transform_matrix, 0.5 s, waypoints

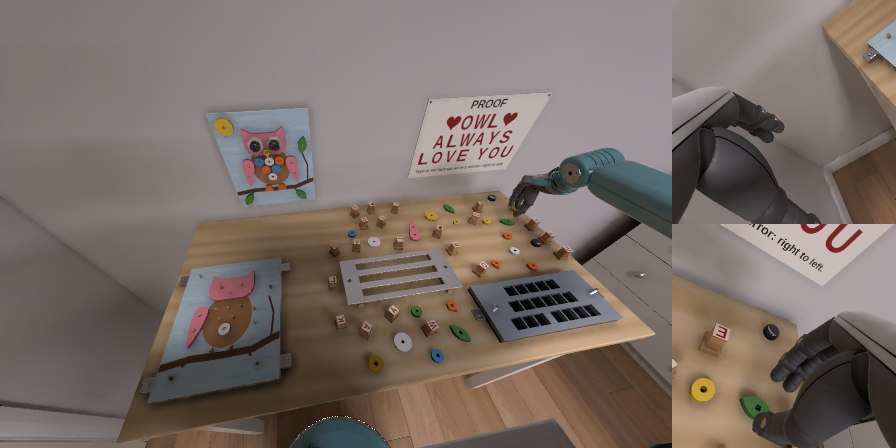R 576 -611 78, 0 1 -100, 87 -50 -1, 32, tips 15 23 125, 21 70 126, 5 71 126. L 282 467 167, 0 0 -100, -98 -17 0, 96, tips 15 12 123, 21 -106 124, 4 -106 125. Base. Head -9 46. Camera 166 -12 518, 69 -10 -72, -15 -99 0
right matrix: 0.499 0.866 -0.004 0.576 0.866 -0.499 0.009 -0.611 0.006 -0.007 -1.000 0.078; gripper: 0.032; thumb: 0.015 0.023 0.125; index: 0.021 0.070 0.126; middle: 0.005 0.071 0.126
left matrix: 0.175 -0.985 0.003 0.282 -0.985 -0.175 0.000 0.467 0.000 -0.003 -1.000 0.167; gripper: 0.096; thumb: 0.015 0.012 0.123; index: 0.021 -0.106 0.124; middle: 0.004 -0.106 0.125
base: 0.000 0.000 0.000
head: -0.149 0.800

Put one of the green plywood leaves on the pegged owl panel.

right matrix: 0.540 0.841 0.004 0.582 0.841 -0.540 -0.005 -0.632 -0.002 0.006 -1.000 0.060; middle: 0.005 0.070 0.126
left matrix: 0.175 -0.985 0.003 0.282 -0.985 -0.175 0.000 0.468 0.000 -0.003 -1.000 0.167
head: -0.152 0.801
